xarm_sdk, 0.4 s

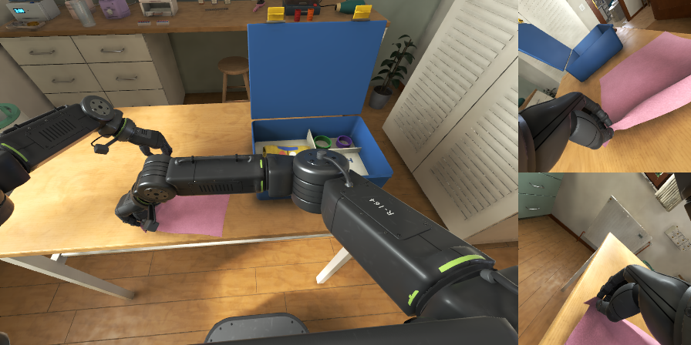R 386 267 44, 1 4 -100, 11 99 4, 0, tips 13 35 102, 18 47 104, 4 48 104, -11 45 102, -23 46 92. L 593 263 43, 0 0 -100, -16 99 0, 1, tips 14 -35 102, 18 -48 104, 3 -49 105, -10 -45 102, -23 -47 92. Base. Camera 130 -3 542, 62 -5 -79, -8 -100 0
right.set_servo_cartesian([386.3, 267.2, 43.7, 177.6, 0.2, 173.5])
right.set_gripper_position(0)
right.move_thumb(13.3, 35.5, 102.2)
right.move_index(17.9, 47.5, 104.4)
right.move_middle(3.7, 48.1, 104.3)
right.move_ring(-10.9, 44.9, 102.5)
right.move_little(-23.0, 46.2, 91.7)
left.set_servo_cartesian([593.5, 262.9, 42.8, 180.0, -0.1, -171.0])
left.set_gripper_position(11)
left.move_thumb(13.7, -35.0, 102.5)
left.move_index(17.7, -48.0, 104.3)
left.move_middle(3.2, -49.2, 104.8)
left.move_ring(-10.5, -44.6, 102.5)
left.move_little(-23.1, -46.6, 91.5)
base.move(0.0, 0.0, 0.0)

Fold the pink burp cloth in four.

right.set_servo_cartesian([385.2, 250.2, 66.4, 176.2, 0.1, 173.4])
right.move_thumb(13.3, 38.0, 101.4)
right.move_index(17.7, 45.8, 104.2)
right.move_middle(3.6, 48.6, 104.2)
right.move_ring(-10.9, 44.7, 102.4)
right.move_little(-23.1, 46.2, 91.7)
left.set_servo_cartesian([591.6, 243.8, 65.7, 178.5, -0.1, -171.8])
left.set_gripper_position(2)
left.move_thumb(13.7, -38.0, 101.5)
left.move_index(17.6, -45.6, 103.4)
left.move_middle(3.3, -48.8, 104.4)
left.move_ring(-10.5, -44.5, 102.5)
left.move_little(-22.6, -47.5, 91.5)
base.move(0.0, 0.1, 0.0)
